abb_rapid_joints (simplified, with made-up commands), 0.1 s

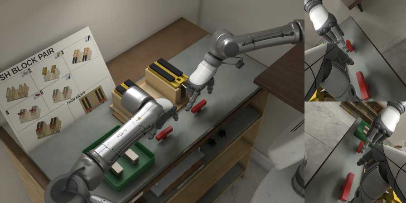R joints 74 81 -73 119 120 -52 -42, 544 -251 88, 0 0 -100, 7 100 0, 73, tips 9 -10 133, 17 112 134, 7 47 80, -11 43 71. L joints 77 39 -67 113 86 -57 -1, 547 -70 87, 0 0 -100, -2 100 0, 72, tips 9 10 133, 16 -109 135, 7 -47 80, -11 -43 71. Torso joints 644. Base. Camera -17 533 1127, 48 -47 -74, -70 -71 -1
T_ROB_R: MoveAbsJ [74.5,81.3,-73.0,118.8,119.6,-51.9,-42.4], v10, fine, tool0;
T_ROB_R: g_MoveTo 73.4;
T_ROB_R: Set_thumb [8.8,-10.0,133.0];
T_ROB_R: Set_index [16.7,112.2,134.3];
T_ROB_R: Set_middle [6.9,47.0,80.2];
T_ROB_R: Set_ring [-10.5,43.2,71.2];
T_ROB_L: MoveAbsJ [76.7,39.1,-67.0,113.4,86.1,-57.0,-0.7], v10, fine, tool0;
T_ROB_L: g_MoveTo 71.9;
T_ROB_L: Set_thumb [8.7,10.2,133.0];
T_ROB_L: Set_index [16.5,-108.8,135.3];
T_ROB_L: Set_middle [6.6,-47.0,80.2];
T_ROB_L: Set_ring [-10.7,-43.4,71.3];
Set_torso [643.7];
Set_base [0.0,0.0,0.0];

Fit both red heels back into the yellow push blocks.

T_ROB_R: MoveAbsJ [72.6,80.5,-73.7,118.9,117.7,-50.1,-42.8], v150, fine, tool0;
T_ROB_R: g_MoveTo 73.7;
T_ROB_R: Set_thumb [8.7,-10.1,133.0];
T_ROB_R: Set_index [16.6,112.2,134.6];
T_ROB_R: Set_middle [7.1,46.8,81.0];
T_ROB_R: Set_ring [-10.5,43.2,71.3];
T_ROB_L: MoveAbsJ [75.0,38.5,-68.1,113.0,84.6,-56.1,-1.8], v150, fine, tool0;
T_ROB_L: g_MoveTo 72.1;
T_ROB_L: Set_thumb [8.8,9.6,132.8];
T_ROB_L: Set_index [16.4,-112.0,134.2];
T_ROB_L: Set_middle [6.5,-46.6,80.8];
T_ROB_L: Set_ring [-10.7,-43.4,71.4];
